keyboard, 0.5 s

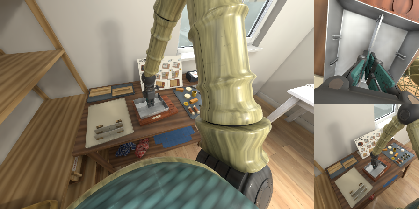R -50 569 554, 1 100 0, 41 -1 -91, 2. Head -33 46. Camera 652, 0 72 70, 100 0 0

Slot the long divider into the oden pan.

> f1 s1 z12
